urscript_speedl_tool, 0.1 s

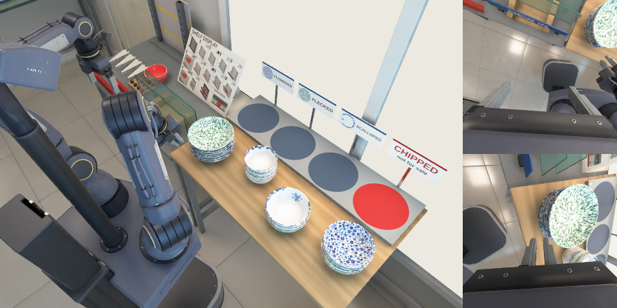R -251 903 801, 32 92 24, 75 -40 53, 12. L -492 703 908, 0 100 0, 83 0 -56, 110. Base. Camera 1084, -4 78 63, 100 5 0

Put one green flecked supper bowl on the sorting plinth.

speedl(in_tool([0.031, -0.061, 0.035, -0.10, 0.00, -0.31]), a=5) # right
rq_move(227) # right
speedl(in_tool([0.000, 0.000, 0.000, 0.00, 0.00, 0.00]), a=5) # left
rq_move(0) # left
set_base([0.000, 0.000, 0.00])
